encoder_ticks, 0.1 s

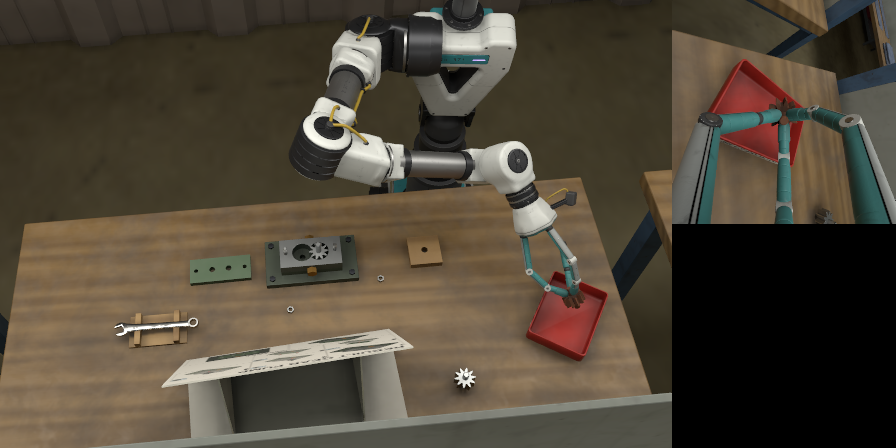R joints 115 17 -111 127 36 -59 155, 572 210 91, 61 49 -62, 79 -48 39, 6, tips 0 -10 198, 8 4 199, -8 4 199. Torso joints 247. Base. Camera 1268 -207 1423, -53 -4 -85, -4 100 -2
3353,2244,785,3495,2461,1375,3807,6,0,-10,198,8,4,199,-8,4,199,247,0,0,2048

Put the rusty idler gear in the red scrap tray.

3311,2246,791,3477,2436,1370,3787,14,0,6,192,-14,-10,187,15,-9,188,247,0,0,2048
